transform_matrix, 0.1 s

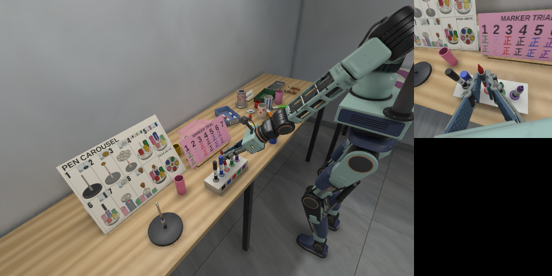R 393 507 891, 67 29 -68, 41 -91 1, 13. Base. Camera -34 1035 1491, 57 -57 -60, -74 -66 -8
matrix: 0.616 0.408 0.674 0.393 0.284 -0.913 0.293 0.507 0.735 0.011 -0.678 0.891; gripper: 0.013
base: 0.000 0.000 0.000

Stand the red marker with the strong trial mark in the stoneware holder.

matrix: 0.585 0.408 0.701 0.388 0.271 -0.913 0.305 0.506 0.764 0.012 -0.645 0.887; gripper: 0.000
